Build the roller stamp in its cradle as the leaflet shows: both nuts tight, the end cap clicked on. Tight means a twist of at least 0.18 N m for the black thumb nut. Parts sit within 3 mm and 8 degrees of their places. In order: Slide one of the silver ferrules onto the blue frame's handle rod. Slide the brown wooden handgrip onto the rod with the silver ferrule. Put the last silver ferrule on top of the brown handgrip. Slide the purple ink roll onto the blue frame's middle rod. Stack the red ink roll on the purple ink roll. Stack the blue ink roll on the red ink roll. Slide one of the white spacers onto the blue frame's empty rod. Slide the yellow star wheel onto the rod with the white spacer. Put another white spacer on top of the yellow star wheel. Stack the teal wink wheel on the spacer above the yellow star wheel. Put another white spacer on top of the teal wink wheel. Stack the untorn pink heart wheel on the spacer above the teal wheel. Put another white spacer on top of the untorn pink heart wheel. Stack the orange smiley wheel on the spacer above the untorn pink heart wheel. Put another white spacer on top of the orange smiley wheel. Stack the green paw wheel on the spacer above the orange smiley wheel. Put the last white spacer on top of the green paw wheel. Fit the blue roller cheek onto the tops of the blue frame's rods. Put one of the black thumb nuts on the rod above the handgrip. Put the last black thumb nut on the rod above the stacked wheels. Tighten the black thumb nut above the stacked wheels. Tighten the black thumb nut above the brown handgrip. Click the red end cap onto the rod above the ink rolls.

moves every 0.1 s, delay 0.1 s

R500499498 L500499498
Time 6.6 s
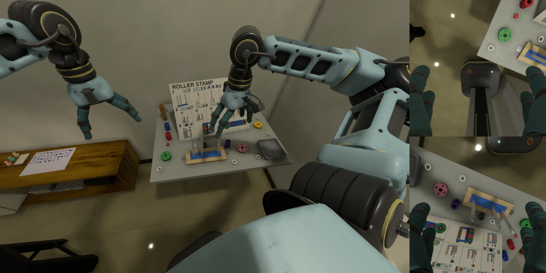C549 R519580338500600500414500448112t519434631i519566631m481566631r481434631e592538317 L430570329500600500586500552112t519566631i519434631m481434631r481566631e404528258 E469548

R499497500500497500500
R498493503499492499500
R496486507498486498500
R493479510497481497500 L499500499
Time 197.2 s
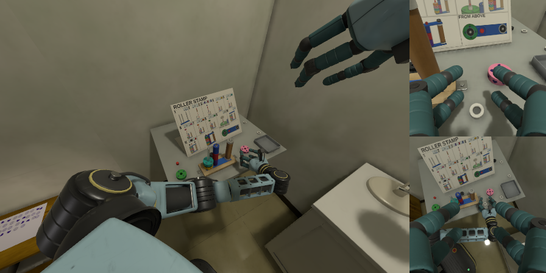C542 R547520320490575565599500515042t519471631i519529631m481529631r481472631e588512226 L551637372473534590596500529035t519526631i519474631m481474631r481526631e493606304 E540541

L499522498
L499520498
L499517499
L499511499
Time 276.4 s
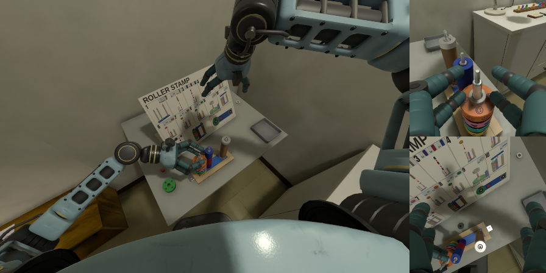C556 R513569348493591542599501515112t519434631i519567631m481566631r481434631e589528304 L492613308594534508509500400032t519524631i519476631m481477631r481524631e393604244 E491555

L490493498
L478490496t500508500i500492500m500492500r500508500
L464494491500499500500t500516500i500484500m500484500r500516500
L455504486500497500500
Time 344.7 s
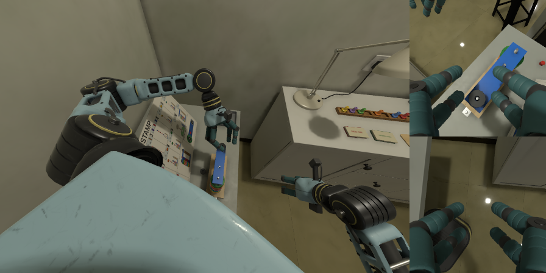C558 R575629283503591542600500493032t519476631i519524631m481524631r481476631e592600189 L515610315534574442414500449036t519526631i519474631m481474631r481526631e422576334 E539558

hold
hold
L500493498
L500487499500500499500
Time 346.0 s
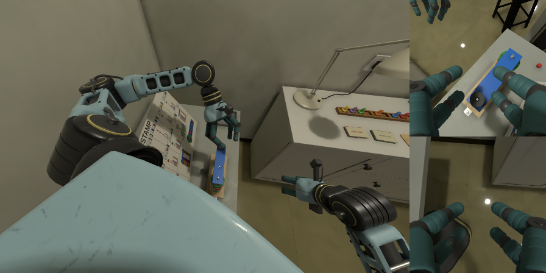C558 R575629283503591542600500492032t519476631i519524631m481524631r481476631e592600189 L515605314534574442414500449036t519526631i519474631m481474631r481526631e422574334 E539558

R500486499e499487501 L499486499e501484501
R499478499e500480502 L499478499e501479501
R499471499e501475503 L499471499e502475501
R500468499e502473503 L500468499e502474501
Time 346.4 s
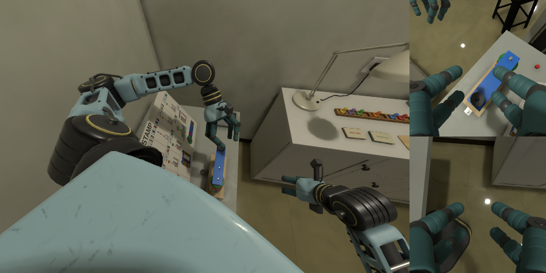C558 R575629283503591542600500492032t519476631i519524631m481524631r481476631e592600189 L515604314534574442414500449036t519526631i519474631m481474631r481526631e421573335 E539558

R500470499e501474502 L500470499e502474501
R500473499e500475502 L500472499e502475501
R500476499e500476501 L499476499e501476500
R500476499e500476501 L499476499e501476500
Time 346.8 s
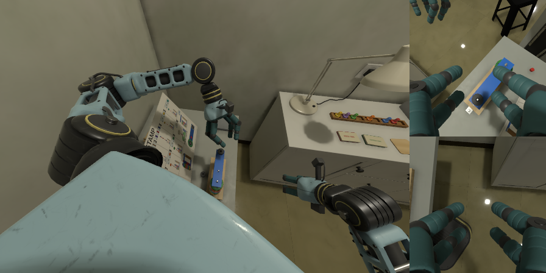C558 R575627283503591542600500492032t519476631i519524631m481524631r481476631e593600190 L515603314534574442414500449036t519526631i519474631m481474631r481526631e422573335 E539558

R499477499e500476500 L499477498e501477500
R499475499e500476501 L500475498e502476500
R499476499e499476501 L500476499e502476500
R500475499e500475501 L500475499e502475501
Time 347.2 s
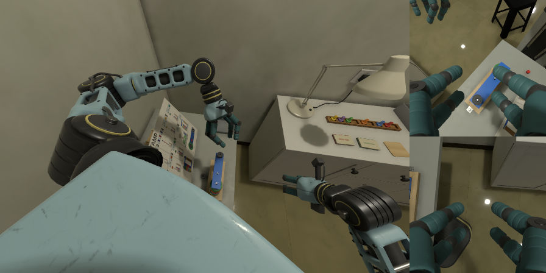C558 R575627283503591542600500492032t519476631i519524631m481524631r481476631e593600190 L515603314534574442414500449036t519526631i519474631m481474631r481526631e422573335 E539558

R500476499e500475500 L499476499e501476500
R500477498e500475500 L499476499e501476500
R500481498e498477499 L499480499e501478500
R499487499e498483499 L500487499e501483500
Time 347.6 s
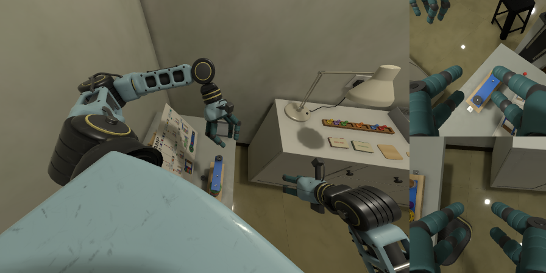C558 R575627283503591542600500492032t519476631i519524631m481524631r481476631e593600189 L515603314534574442414500449036t519526631i519474631m481474631r481526631e421573335 E539558

R499494499
hold
R500499499
L499499499
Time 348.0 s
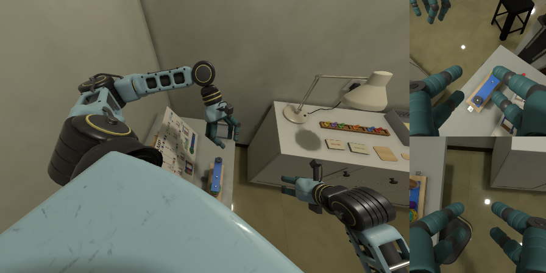C558 R575629283503591542600500492032t519476631i519524631m481524631r481476631e592600189 L515605314534574442414500449036t519526631i519474631m481474631r481526631e422573335 E539558

hold
hold
B500498502
B501495509
B502489519
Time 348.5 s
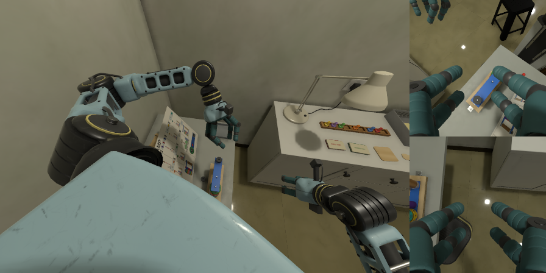C558 R575629283503591542600500492032t519476631i519524631m481524631r481476631e592600188 L515605314534574442414501449036t519526631i519474631m481474631r481526631e422573335 E539558

B502483529
R502500498500500500500 B503478538
B504473546
B505468554
